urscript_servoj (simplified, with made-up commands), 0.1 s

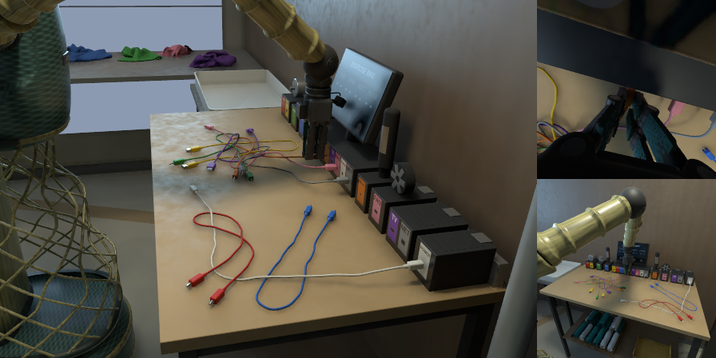R joints 119 27 30 85 -52 -53 26, 847 -263 51, -1 0 -100, 9 -100 0, 12. Torso joints 660. Base. Camera 565 -1401 523, 13 89 -43, 99 -13 2
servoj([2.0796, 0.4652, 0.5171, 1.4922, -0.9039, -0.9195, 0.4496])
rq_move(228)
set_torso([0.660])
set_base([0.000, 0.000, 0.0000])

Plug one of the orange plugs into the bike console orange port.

servoj([2.0700, 0.4585, 0.5221, 1.4689, -0.8982, -0.9234, 0.4391])
rq_move(254)
set_base([0.000, 0.000, 0.0003])
